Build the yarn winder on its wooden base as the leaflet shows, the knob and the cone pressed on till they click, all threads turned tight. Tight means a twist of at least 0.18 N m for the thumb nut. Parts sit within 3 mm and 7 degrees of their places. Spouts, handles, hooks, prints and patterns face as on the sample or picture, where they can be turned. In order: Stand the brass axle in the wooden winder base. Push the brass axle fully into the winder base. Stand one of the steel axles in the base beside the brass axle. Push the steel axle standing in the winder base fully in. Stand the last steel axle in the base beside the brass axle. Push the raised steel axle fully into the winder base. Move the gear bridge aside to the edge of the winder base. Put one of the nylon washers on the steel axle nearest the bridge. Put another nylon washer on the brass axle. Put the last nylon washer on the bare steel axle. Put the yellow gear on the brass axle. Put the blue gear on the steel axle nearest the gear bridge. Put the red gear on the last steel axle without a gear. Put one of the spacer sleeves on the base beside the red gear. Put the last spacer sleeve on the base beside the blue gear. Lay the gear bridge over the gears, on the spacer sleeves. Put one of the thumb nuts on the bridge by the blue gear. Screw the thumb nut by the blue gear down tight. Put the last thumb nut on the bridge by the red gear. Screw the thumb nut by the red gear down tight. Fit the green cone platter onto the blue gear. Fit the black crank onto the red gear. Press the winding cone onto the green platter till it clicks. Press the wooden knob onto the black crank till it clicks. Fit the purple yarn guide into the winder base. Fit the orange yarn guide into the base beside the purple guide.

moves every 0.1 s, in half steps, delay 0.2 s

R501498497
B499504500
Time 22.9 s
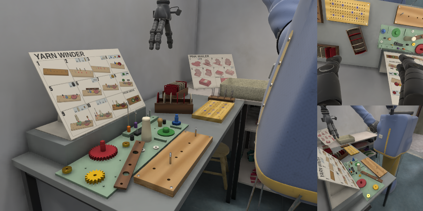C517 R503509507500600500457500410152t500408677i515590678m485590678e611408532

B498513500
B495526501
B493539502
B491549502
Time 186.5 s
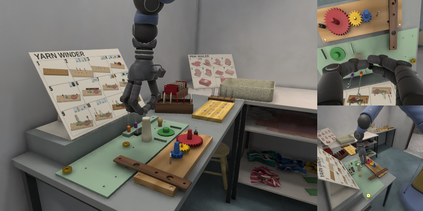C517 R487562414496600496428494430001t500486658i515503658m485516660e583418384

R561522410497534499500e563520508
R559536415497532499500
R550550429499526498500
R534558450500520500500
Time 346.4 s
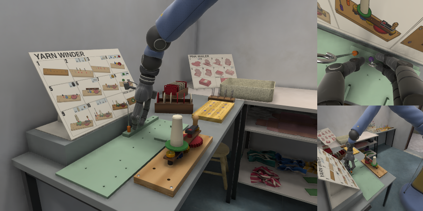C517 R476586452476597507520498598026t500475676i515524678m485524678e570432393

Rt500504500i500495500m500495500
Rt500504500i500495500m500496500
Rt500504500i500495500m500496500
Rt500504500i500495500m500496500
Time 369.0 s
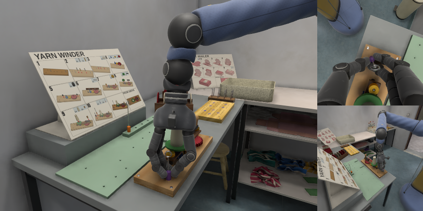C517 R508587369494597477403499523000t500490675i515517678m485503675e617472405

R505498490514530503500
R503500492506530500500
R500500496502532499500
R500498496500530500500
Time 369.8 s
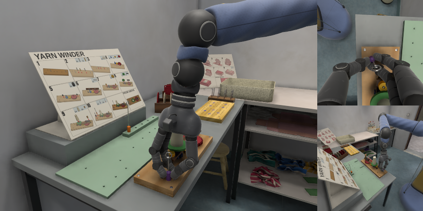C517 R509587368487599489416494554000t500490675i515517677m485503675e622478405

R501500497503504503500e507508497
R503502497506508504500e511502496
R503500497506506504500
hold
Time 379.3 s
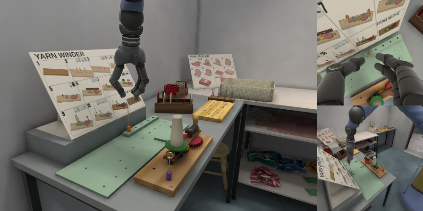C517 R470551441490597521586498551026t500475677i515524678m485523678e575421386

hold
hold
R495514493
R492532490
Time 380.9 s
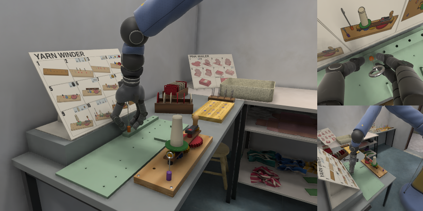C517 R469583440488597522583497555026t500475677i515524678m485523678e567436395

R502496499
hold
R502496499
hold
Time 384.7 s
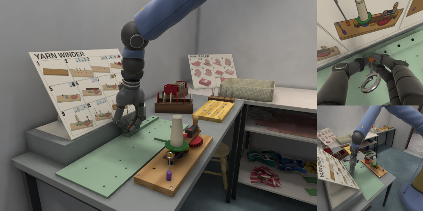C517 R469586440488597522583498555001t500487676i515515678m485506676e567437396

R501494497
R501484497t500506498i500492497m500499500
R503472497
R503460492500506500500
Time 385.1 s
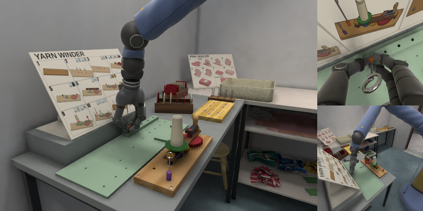C517 R469586440488597522583498555000t500487676i515515678m485506676e567437396

R505452485500514500500i500491497m500499500
R512452470500524500500t500506498
R517458455498534501500m500498499
R520470447498538501500t500507497i500490496
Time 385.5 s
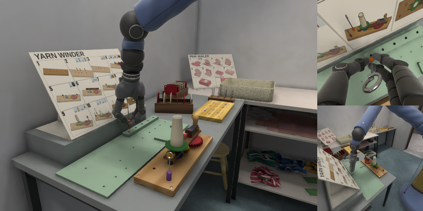C517 R470578439489597523587498550000t500488676i515515678m485505676e569433394

R519480450497540499500t500508497i500489496m500498499
R518488452499540498500t500509496m500498499
R518492452500540500500i500488495
R519494454498538501500e495506504
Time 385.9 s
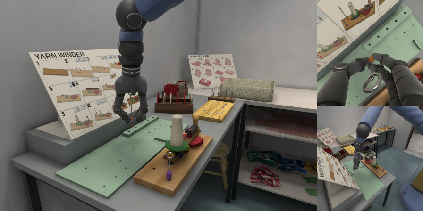C517 R474573429495597524597499523000t500488676i515515678m485503675e571430392

R517494457498538501500e493508505
R516496459498538501500
R516496459498538501500
R516496457498538501500
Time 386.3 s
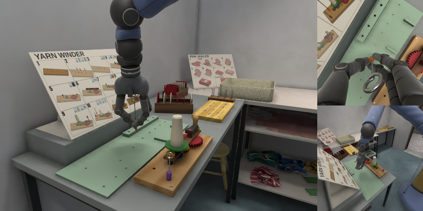C517 R478572420501597524600500495000t500488676i515515678m485503675e570429391

R516496459500538500500
R514496460500538500500
R514496460498538501500
R517496461498538501500
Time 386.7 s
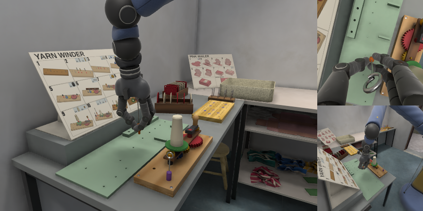C517 R481572411507597523594501467000t500488676i515515678m485503675e569428391

R516494459500538500500
R516496457500538500500
R516496459500538500500
R516496459498538501500
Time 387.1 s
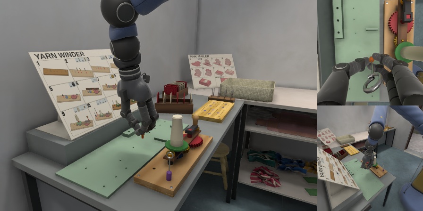C517 R485572403512597520582502442000t500488676i515515678m485503675e567428390

R517496457498538501500
R519498456501540502500
R519500454501538502500
R519504450500538500500
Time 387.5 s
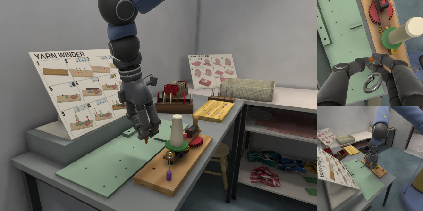C517 R488572394516597516562503422000t500488676i515515678m485503675e567428391

R519510450500538500500
R520522452500538500500
R517534457500534500500e495534521
R512536470500524500500
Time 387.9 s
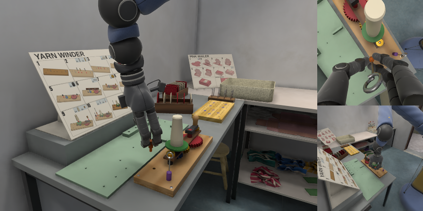C517 R492574384519597512537504407000t500488676i515515678m485503675e567429391

R506530487500512500500
R502514495
R502502495498502501500
hold
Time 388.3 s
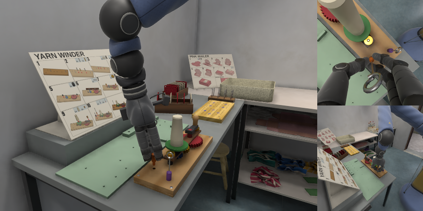C517 R494581380521597509523504403000t500488676i515515678m485503675e564434394

hold
hold
R500500500500502500500
R500502500499506498500
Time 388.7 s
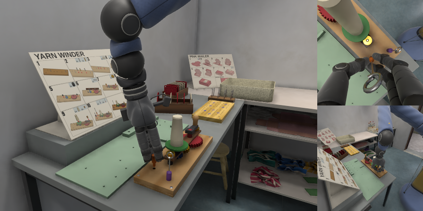C517 R494581379520598508523504403000t500488676i515515678m485503675e565435395

R502504499
R500504500499502498500
R499502498
R501500497
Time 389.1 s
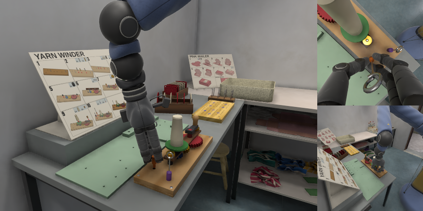C517 R494583380522597507520503402000t500488676i515515678m485503675e564436395

R501500497t500507497i500487495
R501500497
R501500497
R501502497
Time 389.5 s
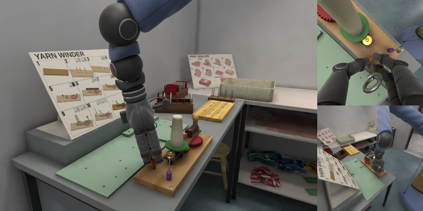C517 R494583380522597507520503402000t500488676i515514678m485503675e563436395

hold
R501500497
R501502497
hold
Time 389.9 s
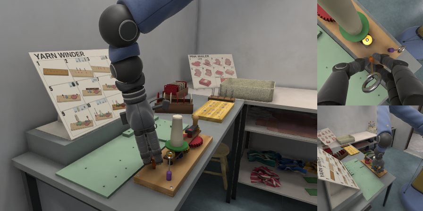C517 R494584380522597507520503402000t500488676i515514678m485503675e563437395

hold
R501498497
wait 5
Rt500509496i500486494m500497499
R501500497t500514494i500482492m500493497
R501504497t500516493i500481492m500492497
R501508497i500481492
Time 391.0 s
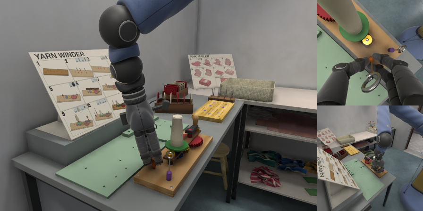C517 R494584380522597507520503402000t500488676i515514678m485503675e563437395

R501510497m500494497
R501512497
R501512497
R503512497
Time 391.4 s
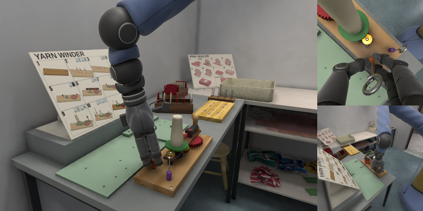C517 R494586380522597507520503402000t500489676i515514678m485500675e562437395

R504512499
R504510499
hold
hold
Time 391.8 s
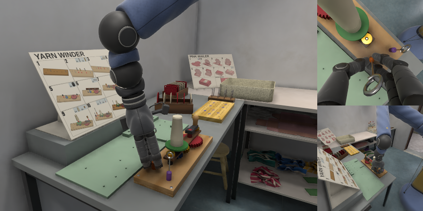C517 R494587380522597507520503402000t500489676i515514678m485500675e561438396

R501502497t500514494i500482493m500495498
R501498497t500510496i500487495m500497498
R501498497t500503499i500495499m500499500
Rt500499500i500501500m500501500
Rt500498500i500502500m500502500
Rt500497500i500503500m500503500
Rt500496500i500504500m500504500
Rt500495500i500504500m500511502
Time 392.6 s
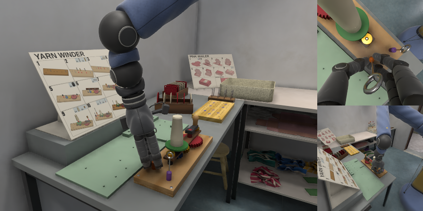C517 R494587380522597507520502402000t500487676i515516678m485501675e561438396

Rm500512502
Ri500499500m500513503
Ri500497500m500512503
Rm500511504
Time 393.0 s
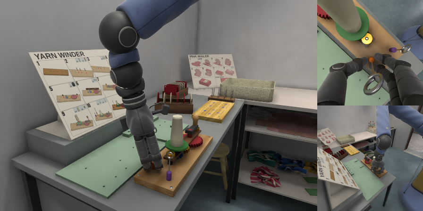C517 R494587380522597507520503402010t500482676i515520678m485509675e561438396

R499496498497502497500m500511504
R497494499493504494500
R497496499493516494500m500509503
R500498500497530497500
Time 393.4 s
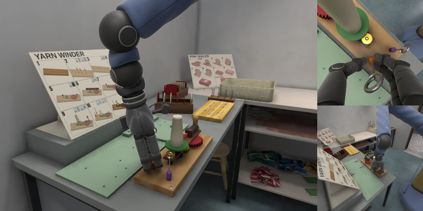C517 R494587380522597506519502402013t500481676i515518678m485516677e561438396

R503498501500536500500m500504501
R501498502500538500500m500502501
R501500502500540500500m500500501
R500500500500536500500m500498500
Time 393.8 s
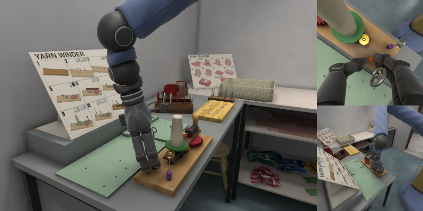C517 R494586380525597499502498400017t500481676i515518678m485523679e562440397

R500500500502522499500m500496500
R500500500502508499500m500495499
Rm500494499
Rt500503501m500492499
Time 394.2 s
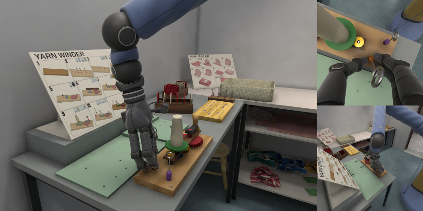C517 R494586380524597493479498402017t500481676i515518678m485523680e566443399

Rt500504501m500492499
Rt500505500m500497499
Rt500506499m500499499
Rt500506500
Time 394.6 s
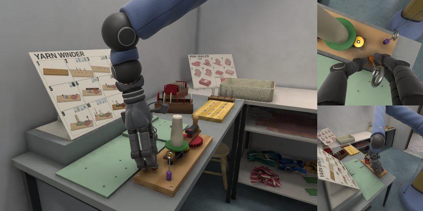C517 R494586380524597493478498402011t500483677i515518678m485517679e566443399

Rt500505500
Rt500502499i500496499m500498500
Rt500506496i500492497m500493498
Rt500510494i500489496m500491497
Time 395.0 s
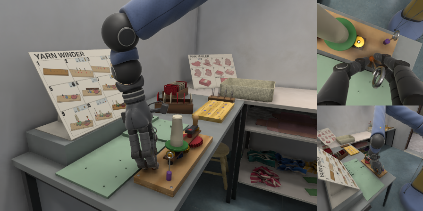C517 R494587381524597493478499402006t500489677i515518679m485516678e566443399

Rt500508496i500491497m500495498
Ri500491497m500497499
hold
hold
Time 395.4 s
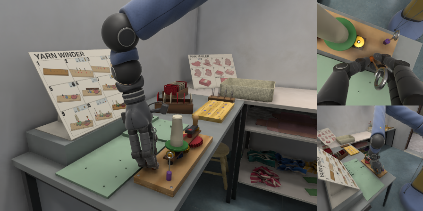C517 R494587381524597493478499402001t500490676i515518678m485508676e566443399

R500498496498488501500
R500500496496474501500
R500498496498466501500
R500498494500468500500t500508497i500489497m500499500
R500498496500480500500t500510496i500488496m500498499
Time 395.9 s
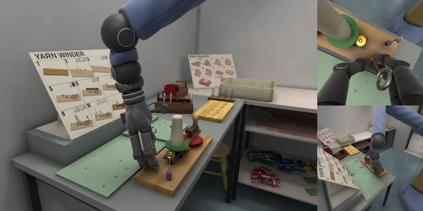C517 R494587380525597494490497401000t500490676i515518678m485507675e565442398

hold
Rt500511495i500487495m500498499
Rm500498499
R501498497501498502500
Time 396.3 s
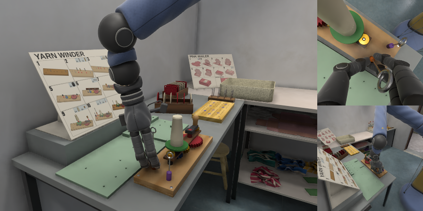C517 R494587380525597497502497400000t500490676i515517678m485506675e562440397

R500500496499492503500
R503500497495488504500
R501500497496490501500
Re500512506
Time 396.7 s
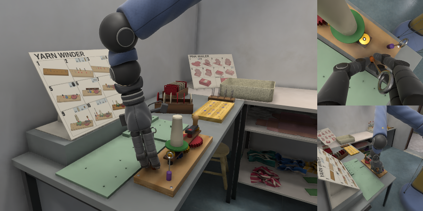C517 R494587380524597497506496400000t500490676i515517678m485505674e563440397

hold
hold
hold
R501498497t500508497i500490497m500499500
